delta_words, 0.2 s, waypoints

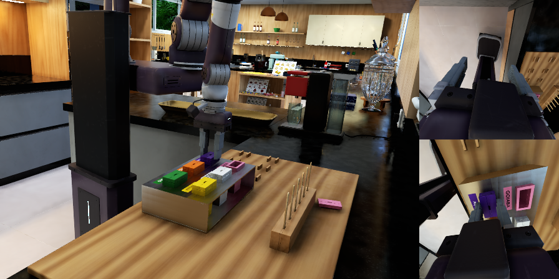R 20 290 906, 0 100 0, 88 0 -47, 33. L -69 66 1477, 0 100 0, 79 0 -61, 94. Base. Camera 404, 1 27 96, 100 -6 0

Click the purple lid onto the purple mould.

R up 3 away 1 tipaway 0 close 11 L away 1 tipaway 0 B500500500
